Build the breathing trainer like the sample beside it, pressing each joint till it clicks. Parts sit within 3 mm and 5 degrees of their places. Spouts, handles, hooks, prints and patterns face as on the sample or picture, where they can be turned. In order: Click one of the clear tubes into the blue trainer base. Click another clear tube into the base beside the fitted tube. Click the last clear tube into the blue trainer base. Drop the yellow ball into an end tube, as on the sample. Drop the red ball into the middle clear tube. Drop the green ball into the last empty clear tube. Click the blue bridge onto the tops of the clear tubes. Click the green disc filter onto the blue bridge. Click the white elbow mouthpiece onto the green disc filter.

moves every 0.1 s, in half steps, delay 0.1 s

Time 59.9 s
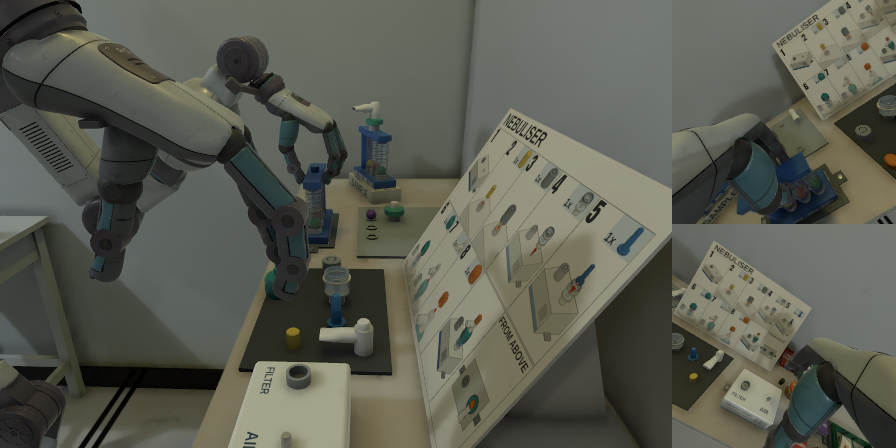C522 R473538330501600500600499492119t521486652i530630654m506630655e371528255 L487564473503600499400503506031t521466652i529414654m505414654e378586491

Lm500499500
Lt500502500i500497499m500497500
Li500496500m500496500
Lt500503500i500497500
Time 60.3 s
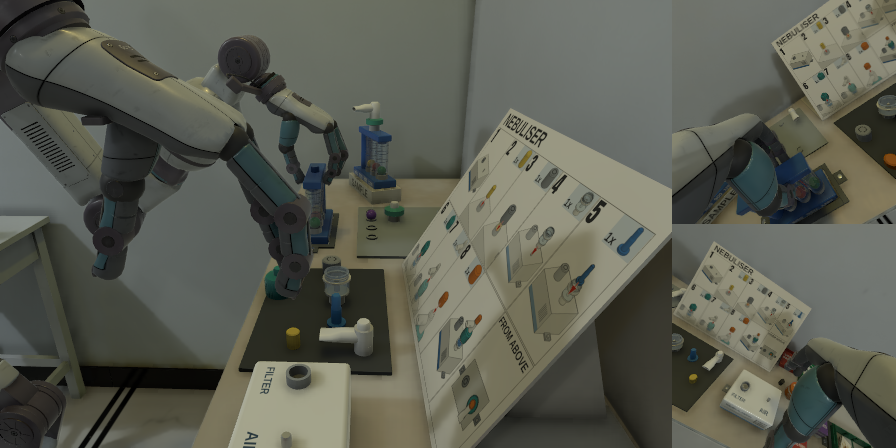C522 R473538330501600500600499492119t521486652i530630654m506630655e371528255 L487564473503600499400503506035t521468652i529413654m505413654e378586491

Lt500503500
L500496500t500504501i500499500
L500482500t501506501i500497500m500497500
L503464503500502500500m500497501
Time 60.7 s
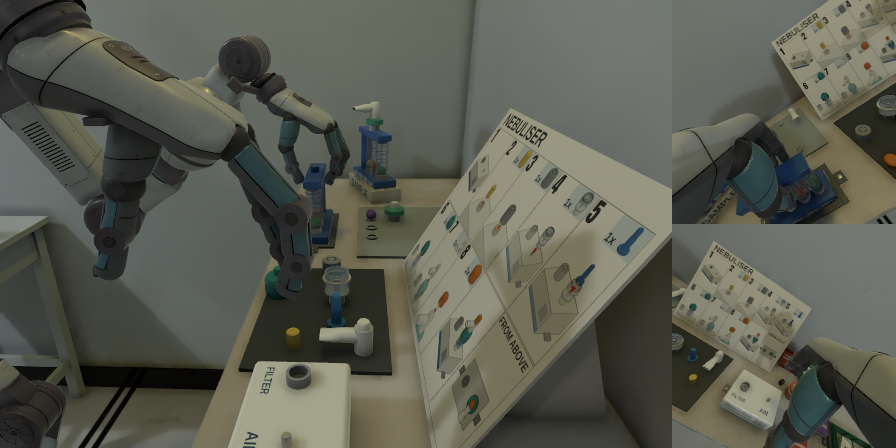C522 R473538330501600500600499492119t521486652i530630654m506630655e371528255 L487564473503600499400503506041t521472652i529410654m505410654e379586491

L518444507500512500500
L540436514501524501500
L571462526500532503500
L595500536500536503500t500501500e564456527
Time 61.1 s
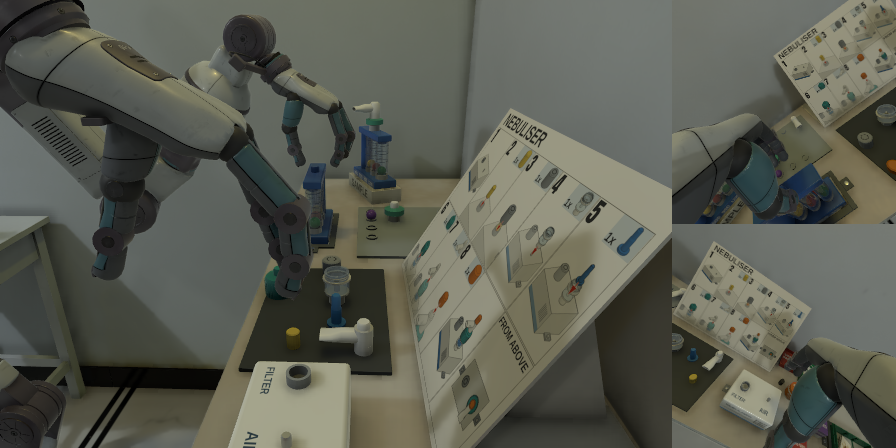C522 R473538330501600500600499492119t521486652i530630654m506630655e371528255 L491554474503600500401503515049t522476653i529407654m505407655e389581494

L603530538499538501500e551462523
L602542537499538499500e545462523
L595554536499536499500e542464523
L590562534500536500500e542464517
